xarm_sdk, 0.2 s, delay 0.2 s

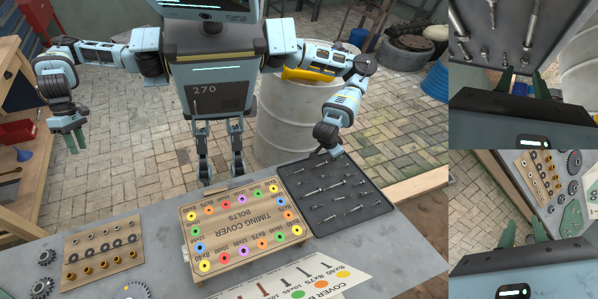R 344 -498 267, 43 0 -90, 89 -16 42, 33. L 321 490 62, -13 52 -85, -98 -22 1, 40. Base. Camera 886 -35 838, -64 5 -77, 10 99 -2
right.set_servo_cartesian([343.9, -497.8, 266.6, 155.1, -4.2, 81.6])
right.set_gripper_position(254)
left.set_servo_cartesian([320.7, 489.5, 62.3, 179.3, 32.2, -77.6])
left.set_gripper_position(306)
base.move(0.0, 0.0, 0.0)

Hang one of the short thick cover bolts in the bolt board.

right.set_servo_cartesian([343.8, -497.8, 266.6, 155.1, -4.1, 81.6])
left.set_servo_cartesian([320.6, 490.1, 54.4, 179.3, 32.1, -77.7])
